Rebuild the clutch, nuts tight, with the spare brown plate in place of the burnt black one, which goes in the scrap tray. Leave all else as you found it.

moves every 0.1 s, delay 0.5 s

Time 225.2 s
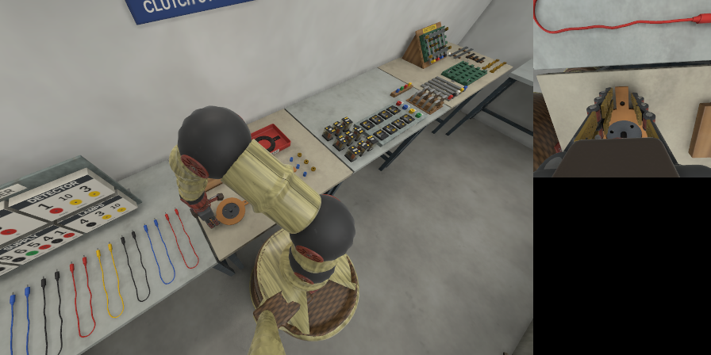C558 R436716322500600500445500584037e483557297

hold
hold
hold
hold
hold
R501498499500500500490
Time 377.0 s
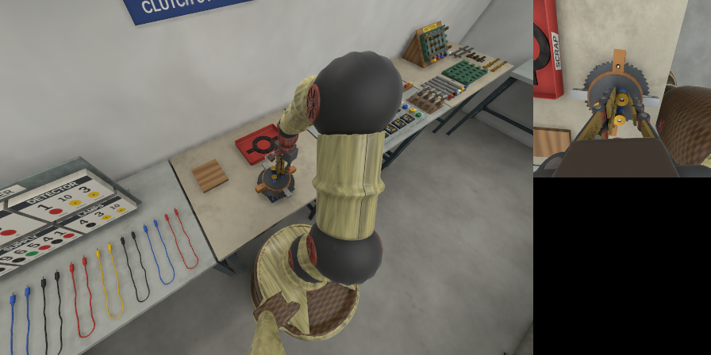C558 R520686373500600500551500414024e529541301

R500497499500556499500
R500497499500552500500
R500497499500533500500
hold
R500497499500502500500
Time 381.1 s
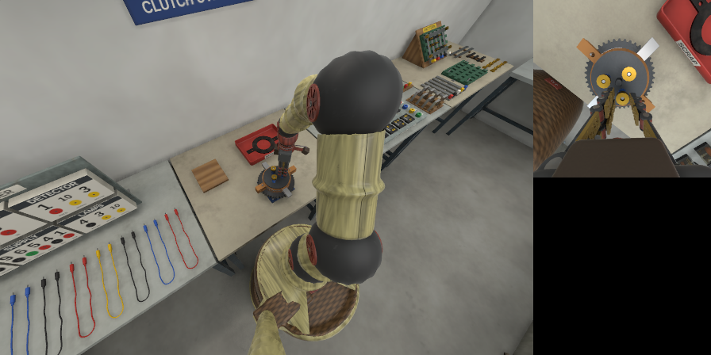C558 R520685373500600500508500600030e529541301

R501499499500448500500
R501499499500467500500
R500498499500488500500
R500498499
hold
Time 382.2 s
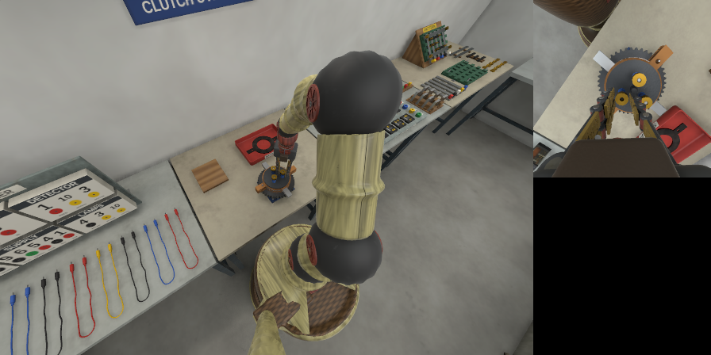C558 R520685373500600500403500522030e529541301

hold
R500499498500501500489
R500499498500504500500
R500498499500509500500
R500498499500516500500
R501498499500532500500
R501498499500547500500
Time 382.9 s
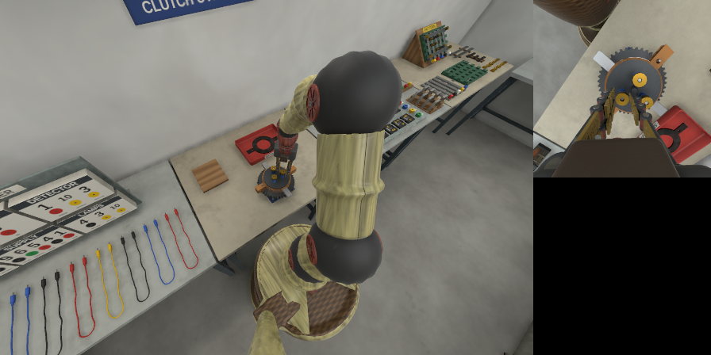C558 R520686373500600500403500523030e529541301

R501498499500554500500
R501498499500556500490
R501498499500556500500
R501498499500555499500
R501498498500555499500
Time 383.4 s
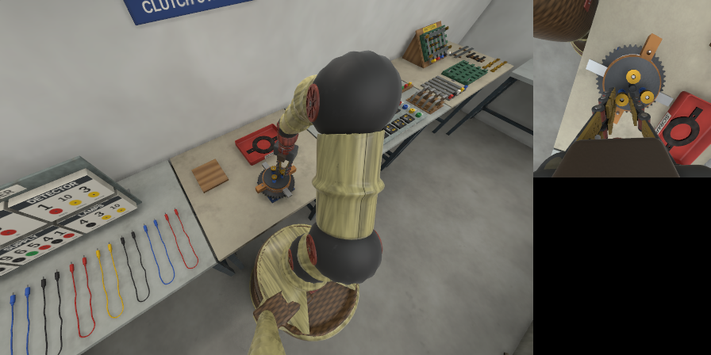C558 R520686373500600500423500564025e529541301

R501498498500556499500
R501498498500556500500
R501498498500555500500
R501498497500555499500
R501498497500556499500
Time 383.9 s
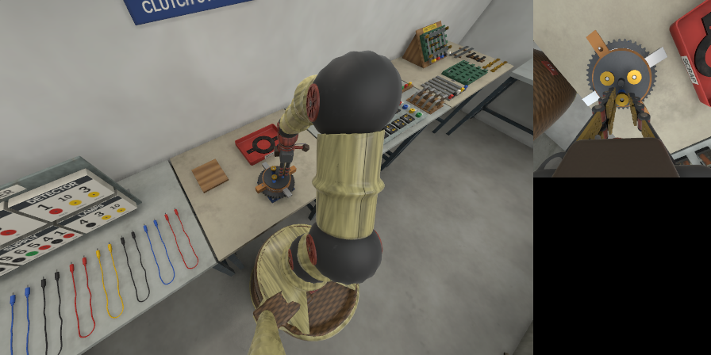C558 R520686373500600500505500600025e529541301

R501498497500556500500
R501498497500555500500
R500498497499555499500
R500498497499556499500
R500498497500556500500
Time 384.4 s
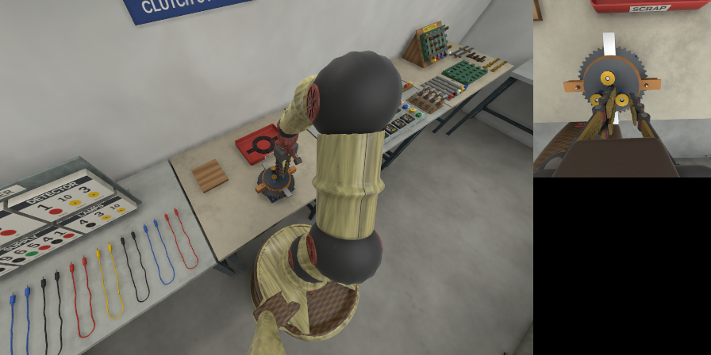C558 R520686373500600500592500538025e529541301

R500498497500555500500
R499498498500555500500
R499498498500556500500
R499498498499556500500
R499498498499555500500
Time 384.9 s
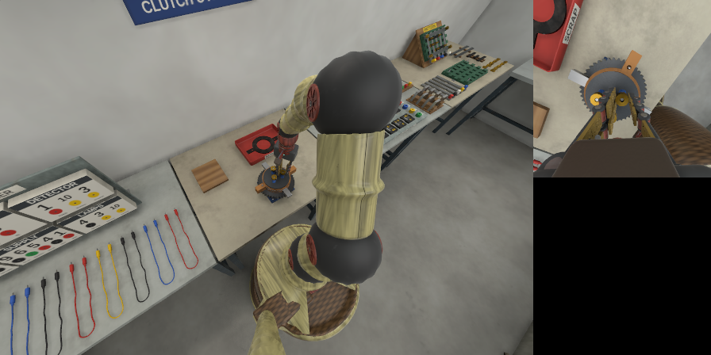C558 R520686373500600500586500449025e529541301

R499498498500555500500
R499498499500556500500
R499498499499556500500
R499498499499552500500
R499498499500533500500
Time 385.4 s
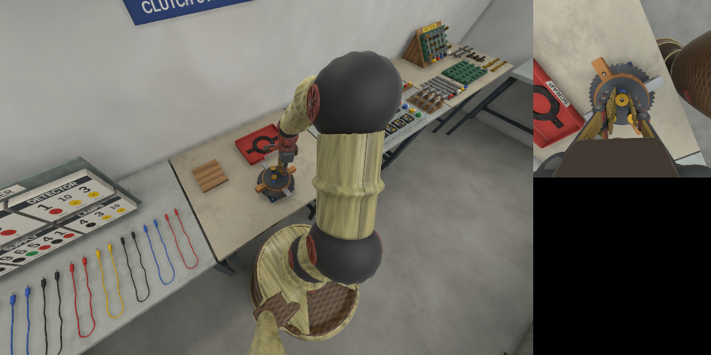C558 R520686373500600500492500400024e529541301

R500498499500512500500
hold
hold
R500498499500498500510
R500498499500496500505
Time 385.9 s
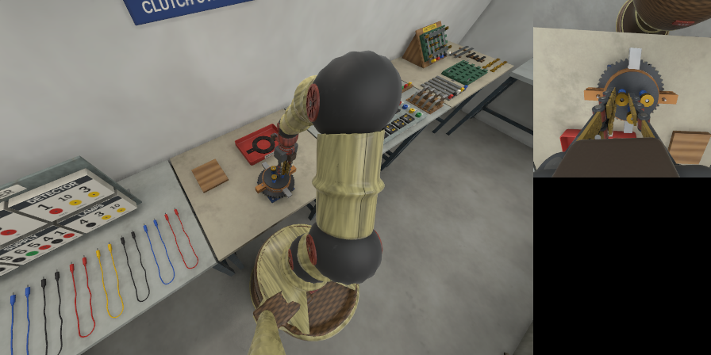C558 R520686373500600500419500442024e529541301

R500498499500491500500
R500498499500484500500
R500498499500468500500
R500498499500453500500
R500498499500446500500
R500499499500445500500
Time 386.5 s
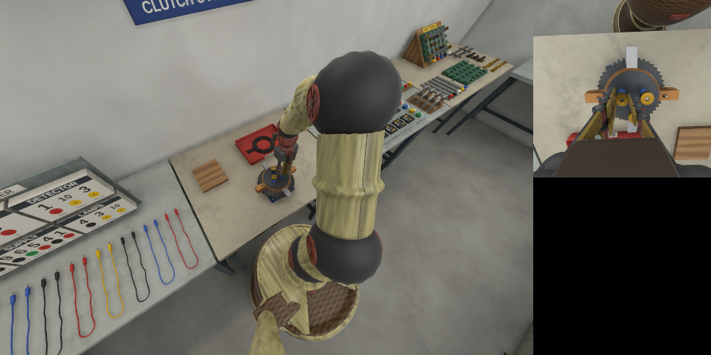C558 R520686373500600500418500442024e529541301

R500499499500444500500
R501499499499444500500
R501498499499445500500
R501498499500445501500
R500499499500444501500
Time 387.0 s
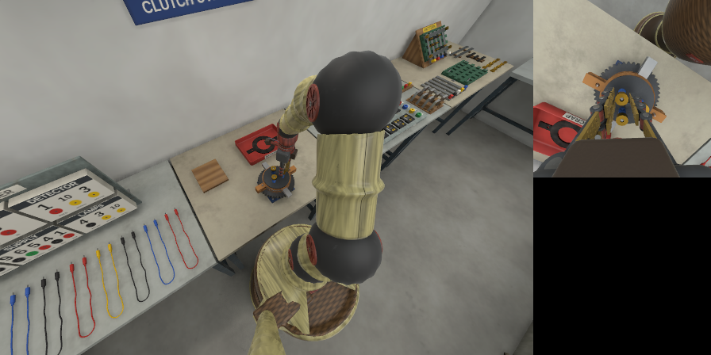C558 R520686373500600500478500402030e529541301

R500499498500444500500
R500499499500445500500
R500498499500445500500
R501498499500444500500
R500498499500444501500
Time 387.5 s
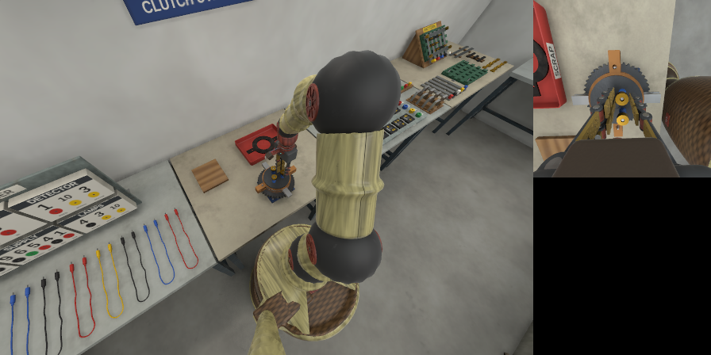C558 R520686373500600500565500424030e529541301

R500499499500445501500
R500499499500445500500
R501499499500444500500
R500498499500444500500
R500498499500445500500
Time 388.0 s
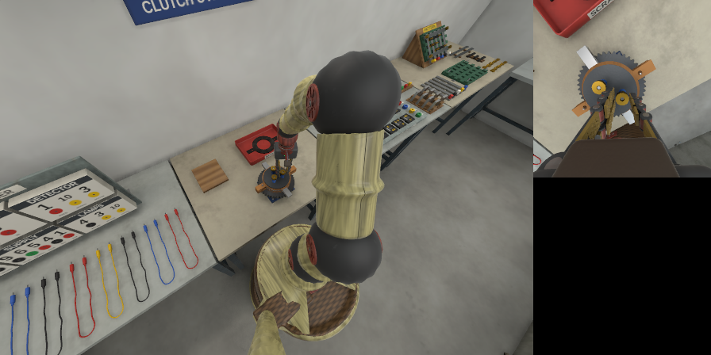C558 R520686373500600500596500526030e529541301

R500498499500445500500
R501499499500445501500
R501499499500444501500
R500499499500444500500
R500498499501445500500
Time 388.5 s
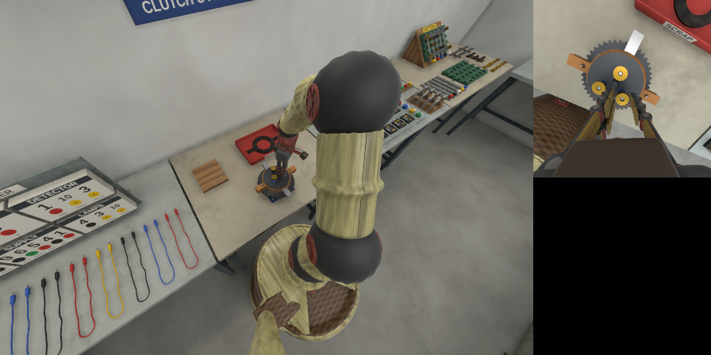C558 R520686373500600500528500596030e529541301

R500498499500445501500
R501498498500448501500
R500499499500467500500
R500499499
R500499499500498500500
